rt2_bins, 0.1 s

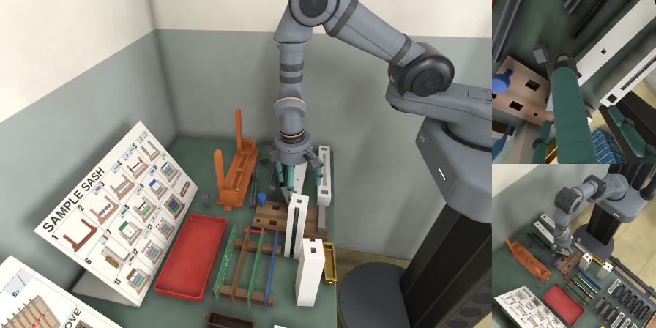R 437 -52 831, -14 0 -99, -17 -98 3, 122. Base. Camera 478 600 1468, 14 -76 -64, -99 -15 -3

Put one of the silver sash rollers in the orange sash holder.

0 127 128 122 128 128 128 13 128 128 128
